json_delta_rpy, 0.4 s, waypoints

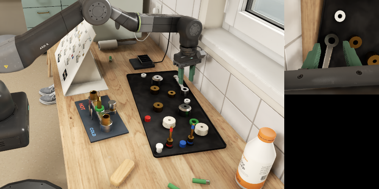R 818 -45 78, 2 -10 -99, -98 -19 0, 44. Base. Camera 299 -918 670, 29 78 -56, 95 -32 4

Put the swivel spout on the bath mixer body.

{"arm": {"position": {"x": 0.5, "y": -0.1, "z": -52.9}}, "base": {"forward": 0.1, "left": 0.1, "turn_left": 0.0}}
